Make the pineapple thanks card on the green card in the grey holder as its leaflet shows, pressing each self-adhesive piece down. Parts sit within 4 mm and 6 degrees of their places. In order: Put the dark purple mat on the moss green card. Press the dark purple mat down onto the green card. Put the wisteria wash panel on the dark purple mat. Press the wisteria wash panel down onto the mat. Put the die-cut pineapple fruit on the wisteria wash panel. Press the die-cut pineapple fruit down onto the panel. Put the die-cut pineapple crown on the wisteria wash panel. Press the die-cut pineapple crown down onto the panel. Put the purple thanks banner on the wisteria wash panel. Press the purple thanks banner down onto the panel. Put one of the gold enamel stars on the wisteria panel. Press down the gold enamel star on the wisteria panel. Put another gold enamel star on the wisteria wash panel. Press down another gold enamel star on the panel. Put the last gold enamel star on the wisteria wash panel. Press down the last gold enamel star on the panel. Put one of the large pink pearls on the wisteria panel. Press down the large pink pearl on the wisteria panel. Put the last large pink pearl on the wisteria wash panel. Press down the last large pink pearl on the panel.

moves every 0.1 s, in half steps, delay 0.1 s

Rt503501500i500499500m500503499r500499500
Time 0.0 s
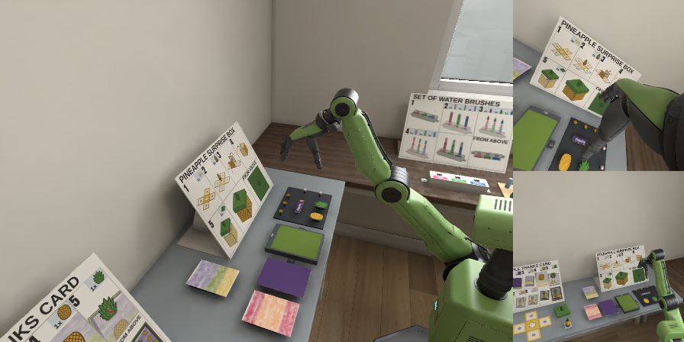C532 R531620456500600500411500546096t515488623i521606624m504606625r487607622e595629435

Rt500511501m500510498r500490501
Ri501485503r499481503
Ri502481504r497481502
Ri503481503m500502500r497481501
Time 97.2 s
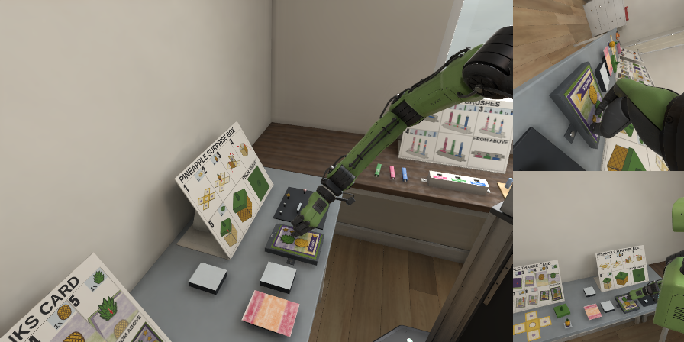C532 R527672435440578517466495406009t514529624i516562626m506544567r490541560e610583469

R504484514515500492500t500501500m500500502r500499502
R509494528513498492500t501501500m500499503r500499504
R509506524509500497500m500499504r500499504
R505514510506504502500m500499503r500500503
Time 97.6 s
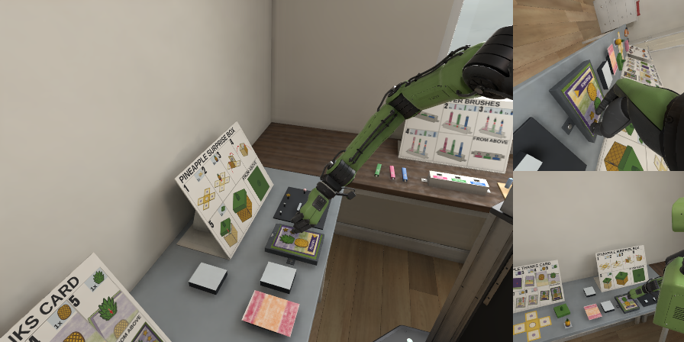C532 R528670437443579524466505406010t514529624i515564626m506544569r490541561e608577472

R502512501m500500502r500500502
Rm500500502
Rm500501502
hold
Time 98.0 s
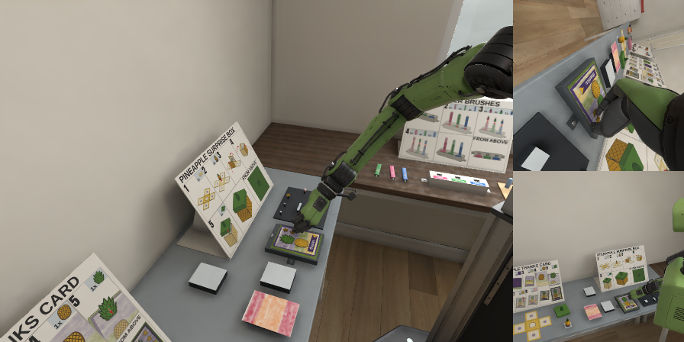C532 R528671439443578528465508407008t515530624i515562625m506543572r490540565e609579471

R503504505500500500500t500496500i500508501
R503500509498496499500t500495500i499510501
R504492514494492498500i499512501
R503482524491484497500i500511501
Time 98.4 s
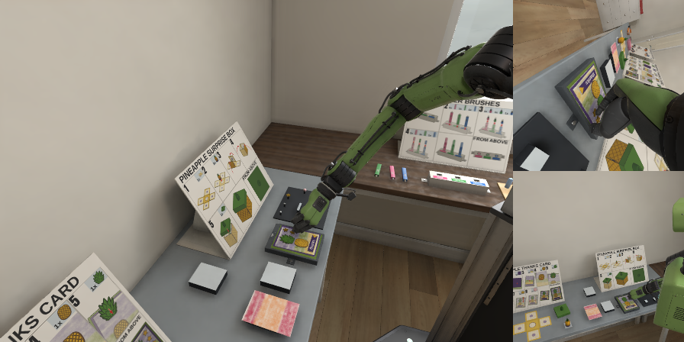C532 R528671439443578526466507406011t515527624i515563625m506544574r490540565e609579471

R500474538487480496500i500504500
R498474556486480497500i500498500
R497478573488482498500i500496500
R496486587491488503500
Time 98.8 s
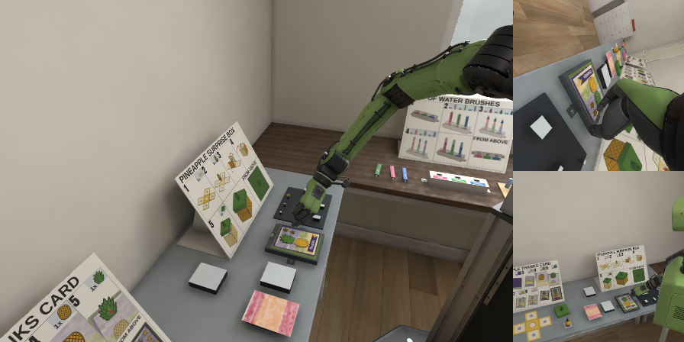C532 R528667446442581512479499402018t515525624i515573626m506544574r490540565e603570475

R498490594491494508500
R499496597494502513500i500499500
R499500599496508518500
R499506592499512521500
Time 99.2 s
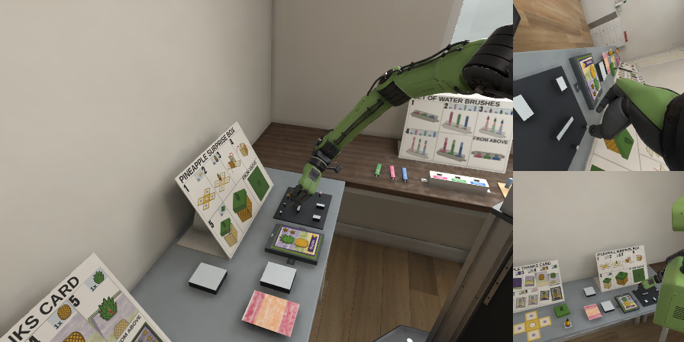C532 R528665463439580504485493401017t515525624i515570626m506544574r490540565e601570475

R499510584501514523500
R500512563501514522500
R501512542502512520500
R501512523501510515500
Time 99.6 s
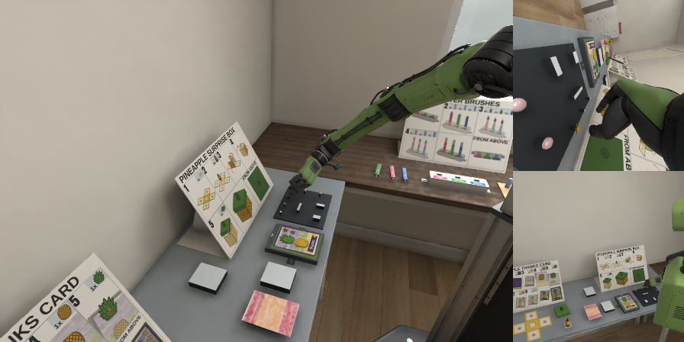C532 R527665481429570508478489403017t515525624i515570626m506544574r490540565e601581469

R501508511500506513500
R501504504500504506500
R499502502
hold
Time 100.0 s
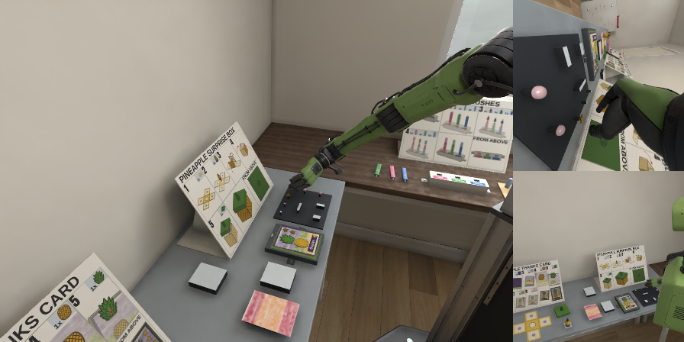C532 R528667486422562513473486405017t515525624i515569626m506544574r490540565e599586465

hold
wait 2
R501506498502502501500
R503514499504504499500
R503522499506504500500
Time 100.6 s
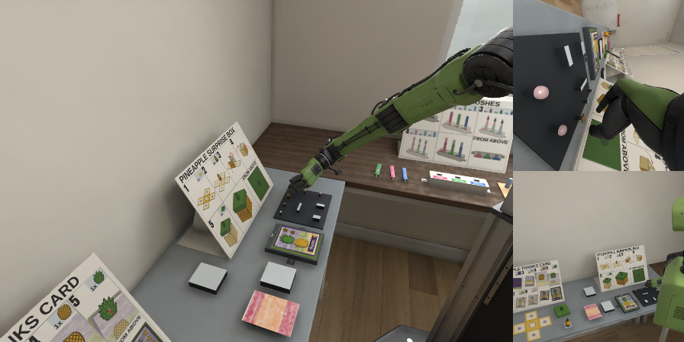C532 R527667486423562514473487405017t515525624i515569626m506544574r490540565e599587464

R503526499510506501500
R503528499511506499500
R503522499511506499500
R501516498
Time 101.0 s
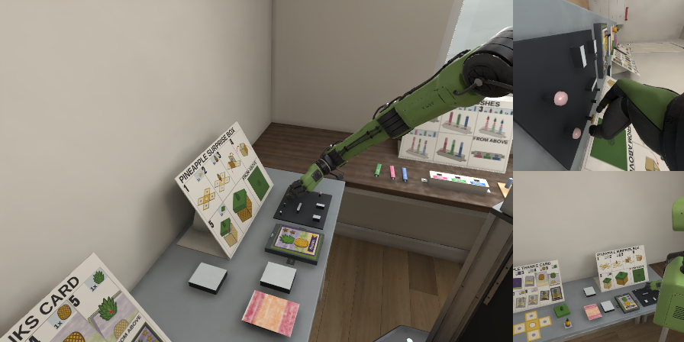C532 R528673486424561522468494405017t515525624i515569626m506544574r490540565e600589462

R500510500504502499500
hold
R500502500
hold
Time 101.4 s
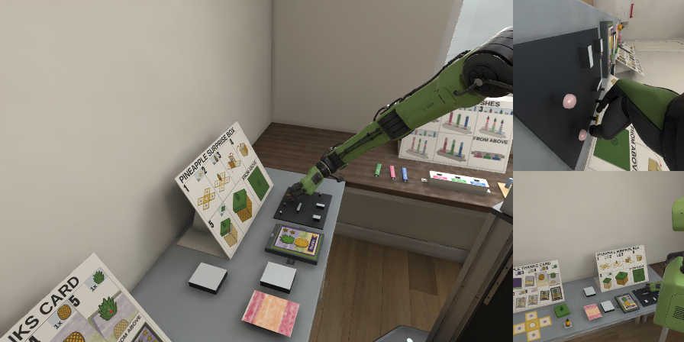C532 R528675486424560524467497406017t515525624i515569626m506544574r490540565e601590462

hold
Rt500505500i500494500
hold
Rt500505500i500494500
Rt500504500i500494500
Rt500504500i500494500
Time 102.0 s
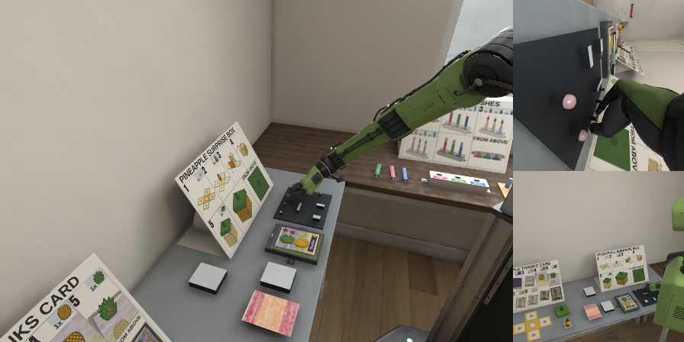C532 R528675486424560524467497406009t515529624i515564626m506544574r490540565e601590462

Rt500504500i501494500
Rt500504500i500498499
Rt500504500i500499499
Rt500501500i501495499
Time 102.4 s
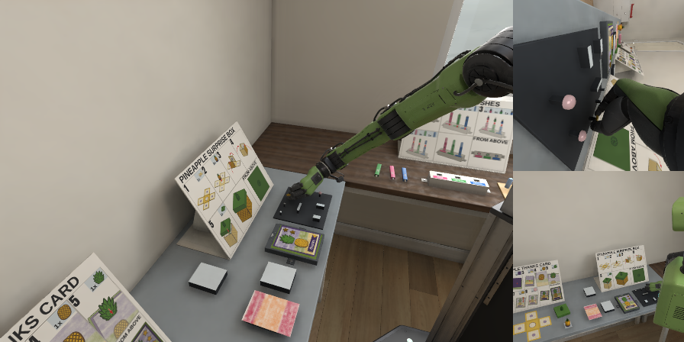C532 R528675486424560524467497406004t515533624i516560626m506544574r490540565e601590462

Rt500505498i501490498m500500498r500500499
Rm500500497r500500497
Rm500500497
Rm500500497r500500497
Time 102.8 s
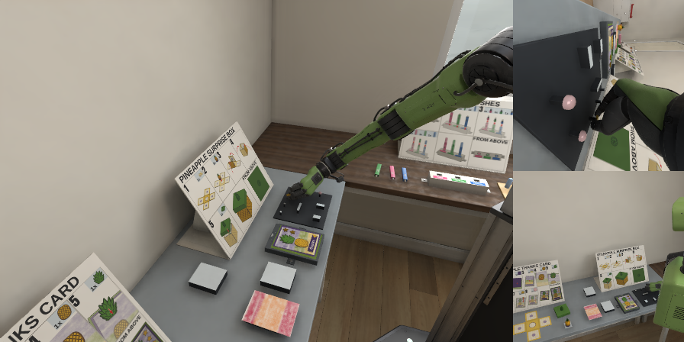C532 R528675486424560524467497406002t515534624i516559626m506544573r490540564e601590462

Ri501494498m500500497r500500497
Rm500500497
R500494500
R500482500m500500497r500501499e498484499
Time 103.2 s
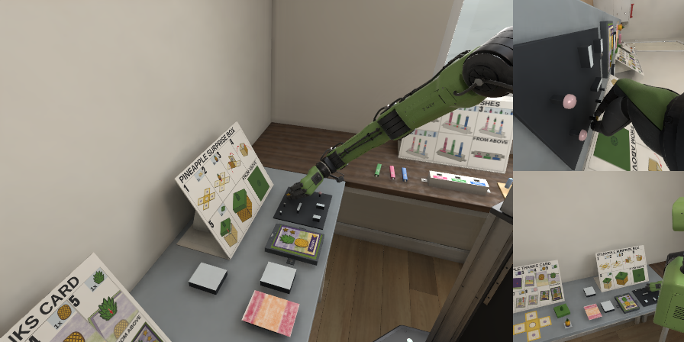C532 R528675486424560524467497406002t515533624i516557626m506544569r490540561e601590462

R500468500e499470497
R501460498e499462497
R501468496e501470498
hold
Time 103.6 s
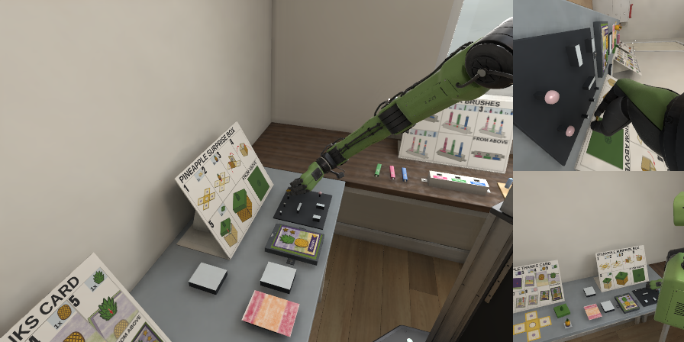C532 R528669486424560524467496406003t515533624i516557626m506544566r490541560e601585462

hold
hold
hold
hold
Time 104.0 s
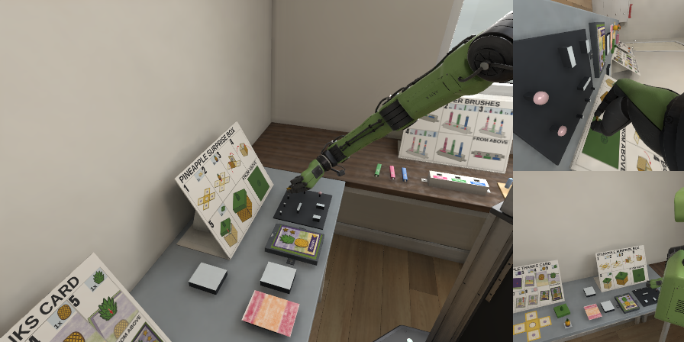C532 R528667486424560524467496406003t515533624i516557626m506544566r490541560e601583462

R502498488499498497500
R503498473496494494500
R504496451495490490500t502507498r500501499
R506496432494488485500
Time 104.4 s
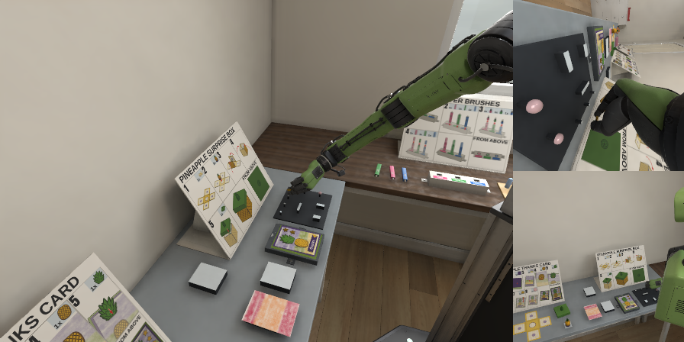C532 R528667482425563521470496405003t515533624i516557626m506544566r490541560e602582463

R509494417493488483500
R511494405493490483500
R511492396494492485500
R512494394496494488500
